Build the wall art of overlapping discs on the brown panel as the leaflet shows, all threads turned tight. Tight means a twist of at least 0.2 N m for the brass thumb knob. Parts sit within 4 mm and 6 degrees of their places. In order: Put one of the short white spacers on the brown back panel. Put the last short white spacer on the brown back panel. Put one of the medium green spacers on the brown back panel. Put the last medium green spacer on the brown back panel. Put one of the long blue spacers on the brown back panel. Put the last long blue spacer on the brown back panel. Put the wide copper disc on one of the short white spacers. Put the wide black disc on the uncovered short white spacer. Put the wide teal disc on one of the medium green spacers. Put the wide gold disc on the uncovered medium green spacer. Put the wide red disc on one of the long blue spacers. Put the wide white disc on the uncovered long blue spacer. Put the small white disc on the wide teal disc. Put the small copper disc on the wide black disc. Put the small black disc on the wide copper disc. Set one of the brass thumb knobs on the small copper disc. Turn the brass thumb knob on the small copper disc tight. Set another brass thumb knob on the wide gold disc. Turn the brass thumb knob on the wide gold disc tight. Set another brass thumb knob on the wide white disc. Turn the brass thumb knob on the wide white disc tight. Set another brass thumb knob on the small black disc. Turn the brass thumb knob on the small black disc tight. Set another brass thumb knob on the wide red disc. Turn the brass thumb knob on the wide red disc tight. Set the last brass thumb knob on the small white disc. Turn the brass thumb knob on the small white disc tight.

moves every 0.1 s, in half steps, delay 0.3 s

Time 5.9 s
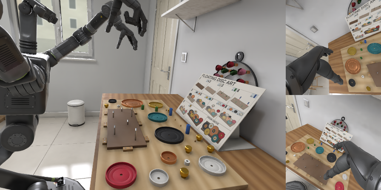C517 R486485396490593536595498533096t515488623i524605624m506606625r490540566l479539559e424484321 L477498495500600500412500453096t515512623i521394624m504394625r487393622l472396602e397485526

R509456497582524548500e488546468
R517450487589524555500e491550469
R523448476591522560500e493554470
R532448467598520568500e497558474
R543452454600514574500e502560476
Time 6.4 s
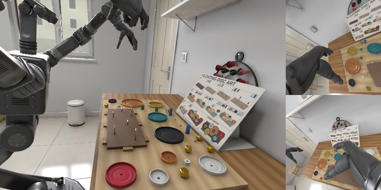C517 R487476398480546586598515515096t515488623i524605624m506606625r490540566l479539559e420494313 L477498495500600500412500453096t515512623i521394624m504394625r487393622l472396602e397485526

R554460444603510581500
R566474437605504587500
R576492434607500593500
R585514436606494595500e522560492
R592538442607490599500e528560496
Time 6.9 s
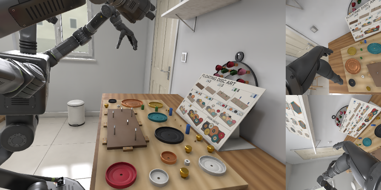C517 R497460388495455589578554532096t515488623i524605624m506606625r490540566l479539559e419508307 L477498495500600500412500453096t515512623i521394624m504394625r487393622l472396602e397485526

R593564457608484601500e534560500
R592584472604482602500e534548505
R586602491602482603500
R581616504595486601500
R569624515590490599500
